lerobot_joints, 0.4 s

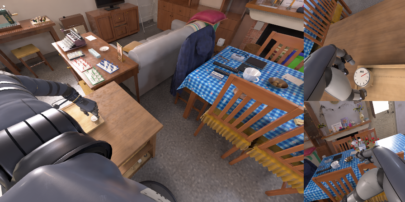R joints -10 46 64 126 82 -75 52, 407 -451 529, 61 63 -48, 78 -59 22, 96, tips 15 -12 123, 21 106 124, 4 106 125, -13 107 122, -28 104 102. L joints -15 85 -38 62 -25 63 45, 248 595 77, 0 0 -100, -31 95 0, 40, tips 15 -9 124, 15 -84 125, 6 -44 74, -10 -40 66, -21 -39 59. Torso joints 862. Base. Head 35 51. Camera 113 44 748, 52 36 -78, 57 -82 0
{"right_j1.pos": -10.2, "right_j2.pos": 45.8, "right_j3.pos": 63.8, "right_j4.pos": 125.8, "right_j5.pos": 82.3, "right_j6.pos": -74.6, "right_j7.pos": 51.5, "right_grip.pos": 100, "right_thumb_x.pos": 14.9, "right_thumb_y.pos": -12.0, "right_thumb_z.pos": 123.1, "right_index_x.pos": 21.1, "right_index_y.pos": 105.6, "right_index_z.pos": 124.2, "right_middle_x.pos": 3.9, "right_middle_y.pos": 106.3, "right_middle_z.pos": 125.3, "right_ring_x.pos": -12.5, "right_ring_y.pos": 106.7, "right_ring_z.pos": 121.6, "right_little_x.pos": -28.2, "right_little_y.pos": 104.3, "right_little_z.pos": 102.2, "left_j1.pos": -14.5, "left_j2.pos": 84.6, "left_j3.pos": -38.4, "left_j4.pos": 62.1, "left_j5.pos": -24.5, "left_j6.pos": 63.1, "left_j7.pos": 44.7, "left_grip.pos": 41, "left_thumb_x.pos": 15.4, "left_thumb_y.pos": -9.1, "left_thumb_z.pos": 123.9, "left_index_x.pos": 15.0, "left_index_y.pos": -84.1, "left_index_z.pos": 125.2, "left_middle_x.pos": 5.9, "left_middle_y.pos": -43.7, "left_middle_z.pos": 74.3, "left_ring_x.pos": -9.7, "left_ring_y.pos": -39.8, "left_ring_z.pos": 66.0, "left_little_x.pos": -21.5, "left_little_y.pos": -38.9, "left_little_z.pos": 59.2, "t1.pos": 862.3, "forward.pos": 0.0, "left.pos": 0.0, "turn_left.pos": 0.0, "pan.pos": 34.6, "tilt.pos": 50.8}

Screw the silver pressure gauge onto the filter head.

{"right_j1.pos": -10.2, "right_j2.pos": 45.8, "right_j3.pos": 63.8, "right_j4.pos": 125.9, "right_j5.pos": 82.2, "right_j6.pos": -74.5, "right_j7.pos": 51.6, "right_grip.pos": 100, "right_thumb_x.pos": 14.9, "right_thumb_y.pos": -12.0, "right_thumb_z.pos": 123.1, "right_index_x.pos": 21.1, "right_index_y.pos": 105.6, "right_index_z.pos": 124.3, "right_middle_x.pos": 3.9, "right_middle_y.pos": 106.3, "right_middle_z.pos": 125.3, "right_ring_x.pos": -12.6, "right_ring_y.pos": 106.7, "right_ring_z.pos": 121.6, "right_little_x.pos": -28.2, "right_little_y.pos": 104.3, "right_little_z.pos": 102.2, "left_j1.pos": -12.9, "left_j2.pos": 82.3, "left_j3.pos": -38.4, "left_j4.pos": 60.3, "left_j5.pos": -27.1, "left_j6.pos": 63.4, "left_j7.pos": 45.2, "left_grip.pos": 41, "left_thumb_x.pos": 15.4, "left_thumb_y.pos": -9.3, "left_thumb_z.pos": 123.9, "left_index_x.pos": 15.0, "left_index_y.pos": -84.3, "left_index_z.pos": 125.2, "left_middle_x.pos": 6.1, "left_middle_y.pos": -43.4, "left_middle_z.pos": 73.7, "left_ring_x.pos": -9.7, "left_ring_y.pos": -39.8, "left_ring_z.pos": 66.1, "left_little_x.pos": -20.7, "left_little_y.pos": -39.6, "left_little_z.pos": 59.3, "t1.pos": 862.2, "forward.pos": 0.1, "left.pos": 0.0, "turn_left.pos": 0.0, "pan.pos": 34.6, "tilt.pos": 50.8}
